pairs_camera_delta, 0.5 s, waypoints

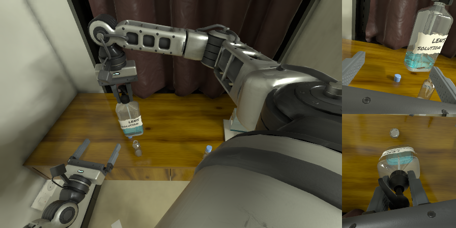R -159 -54 496, 0 71 71, -97 18 -18, 30. L -246 111 514, 17 -70 70, 99 12 -12, 110. Base. Head -48 45. Camera 1337, 0 -71 -71

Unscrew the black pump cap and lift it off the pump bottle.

R: position x=-76 y=+49 z=-11 rotation rx=-0.1 ry=+14.4 rz=+14.8 grip=-10 | L: position x=+1 y=+0 z=+0 | base forward=+0 left=+0 turn_left=+0.0 | head pan=+0.4 tilt=+0.0
